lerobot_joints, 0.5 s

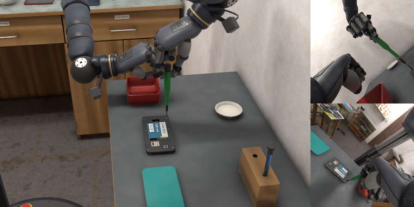R joints 73 0 -103 45 111 -102 -155, 481 -35 1019, -10 9 -99, -95 -32 6, 1, tips 15 38 124, 17 62 125, 7 45 62, -10 43 56, -22 42 51. L joints 19 19 -85 80 -77 -87 108, 475 78 961, 84 22 -49, -51 4 -86, 0, tips 21 -44 81, 17 -48 124, 6 -44 74, -10 -40 66, -23 -38 60. Torso joints 921. Base. Camera 509 -868 1489, -6 83 -56, 100 7 -1
{"right_j1.pos": 73.0, "right_j2.pos": -0.3, "right_j3.pos": -103.4, "right_j4.pos": 44.6, "right_j5.pos": 111.0, "right_j6.pos": -102.4, "right_j7.pos": -155.0, "right_grip.pos": 1, "right_thumb_x.pos": 15.1, "right_thumb_y.pos": 38.0, "right_thumb_z.pos": 124.2, "right_index_x.pos": 16.6, "right_index_y.pos": 62.2, "right_index_z.pos": 125.1, "right_middle_x.pos": 7.0, "right_middle_y.pos": 44.7, "right_middle_z.pos": 62.5, "right_ring_x.pos": -10.3, "right_ring_y.pos": 43.0, "right_ring_z.pos": 55.7, "right_little_x.pos": -22.1, "right_little_y.pos": 42.2, "right_little_z.pos": 51.0, "left_j1.pos": 18.6, "left_j2.pos": 19.1, "left_j3.pos": -84.6, "left_j4.pos": 79.9, "left_j5.pos": -76.7, "left_j6.pos": -86.6, "left_j7.pos": 107.6, "left_grip.pos": 0, "left_thumb_x.pos": 21.1, "left_thumb_y.pos": -44.0, "left_thumb_z.pos": 80.6, "left_index_x.pos": 17.2, "left_index_y.pos": -47.9, "left_index_z.pos": 124.4, "left_middle_x.pos": 6.1, "left_middle_y.pos": -43.7, "left_middle_z.pos": 74.1, "left_ring_x.pos": -10.2, "left_ring_y.pos": -40.4, "left_ring_z.pos": 66.4, "left_little_x.pos": -22.6, "left_little_y.pos": -38.3, "left_little_z.pos": 60.1, "t1.pos": 921.2, "forward.pos": 0.0, "left.pos": 0.0, "turn_left.pos": 0.0}

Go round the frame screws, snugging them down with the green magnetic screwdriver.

{"right_j1.pos": 72.7, "right_j2.pos": -0.4, "right_j3.pos": -103.5, "right_j4.pos": 43.9, "right_j5.pos": 110.7, "right_j6.pos": -102.3, "right_j7.pos": -155.5, "right_grip.pos": 0, "right_thumb_x.pos": 19.1, "right_thumb_y.pos": 60.0, "right_thumb_z.pos": 115.1, "right_index_x.pos": 19.4, "right_index_y.pos": 41.7, "right_index_z.pos": 117.1, "right_middle_x.pos": 6.9, "right_middle_y.pos": 44.8, "right_middle_z.pos": 62.5, "right_ring_x.pos": -10.6, "right_ring_y.pos": 42.4, "right_ring_z.pos": 56.2, "right_little_x.pos": -21.7, "right_little_y.pos": 42.3, "right_little_z.pos": 51.1, "left_j1.pos": 18.7, "left_j2.pos": 19.0, "left_j3.pos": -84.5, "left_j4.pos": 79.8, "left_j5.pos": -76.7, "left_j6.pos": -86.6, "left_j7.pos": 107.6, "left_grip.pos": 0, "left_thumb_x.pos": 21.1, "left_thumb_y.pos": -43.9, "left_thumb_z.pos": 80.6, "left_index_x.pos": 16.8, "left_index_y.pos": -47.8, "left_index_z.pos": 125.0, "left_middle_x.pos": 5.9, "left_middle_y.pos": -43.9, "left_middle_z.pos": 74.8, "left_ring_x.pos": -9.9, "left_ring_y.pos": -40.3, "left_ring_z.pos": 66.1, "left_little_x.pos": -22.6, "left_little_y.pos": -38.4, "left_little_z.pos": 60.0, "t1.pos": 921.2, "forward.pos": 0.2, "left.pos": -0.1, "turn_left.pos": 0.0}
